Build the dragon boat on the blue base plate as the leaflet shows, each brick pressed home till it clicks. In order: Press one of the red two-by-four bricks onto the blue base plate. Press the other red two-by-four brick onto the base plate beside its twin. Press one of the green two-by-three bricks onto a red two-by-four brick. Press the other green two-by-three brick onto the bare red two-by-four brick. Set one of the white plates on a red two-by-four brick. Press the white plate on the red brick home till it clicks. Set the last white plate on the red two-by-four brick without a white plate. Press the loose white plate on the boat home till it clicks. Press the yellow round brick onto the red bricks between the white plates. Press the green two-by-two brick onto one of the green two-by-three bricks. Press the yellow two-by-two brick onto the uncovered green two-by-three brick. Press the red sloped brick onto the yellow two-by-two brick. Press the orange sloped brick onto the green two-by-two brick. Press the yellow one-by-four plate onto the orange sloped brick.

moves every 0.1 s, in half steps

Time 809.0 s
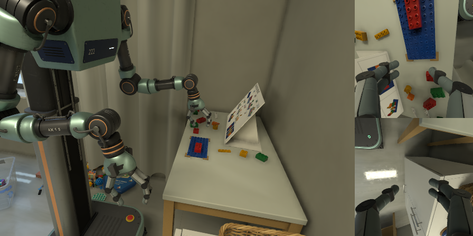C524 R475617365532593485594467493062t500460646i512539647m488539647e378568381 L539618507533594501413530539061t500540645i512462646m488461646e443573520

L514490608518518488500
L514494608518518496500
L516496609518518503500
L516500612512518514500
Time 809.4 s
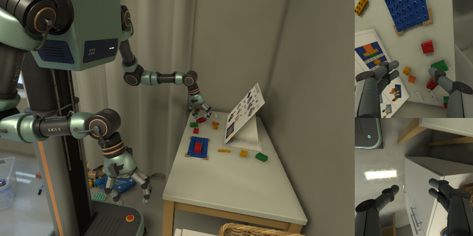C524 R475617365532593485594467493062t500460646i512539647m488539647e378568381 L542617530535593508420525554061t500540645i512462646m488461646e443566541

L517502610507518525500
L519506612503518534500
L518510609498518538500
L516516595494516533500
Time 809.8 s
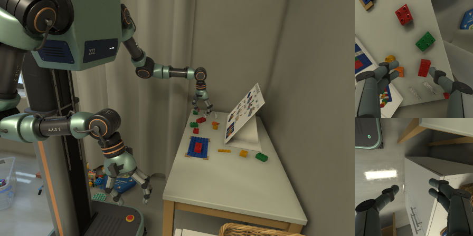C524 R475617365532593485594467493062t500460646i512539647m488539647e378568381 L546620554512599505424506565061t500540645i512462646m488461646e457557549

L514522581491514526500
L508530565493512520500
L503538541496510512500
L499538519499508504500
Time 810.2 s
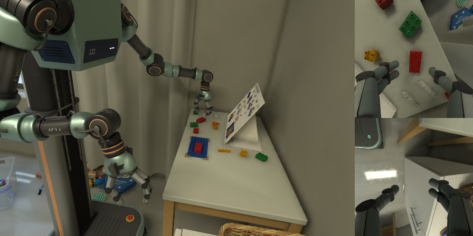C524 R475617365532593485594467493062t500460646i512539647m488539647e378568381 L547627565500600499429500571061t500540645i512462646m488461646e471552546

hold
L497504500
hold
hold
hold
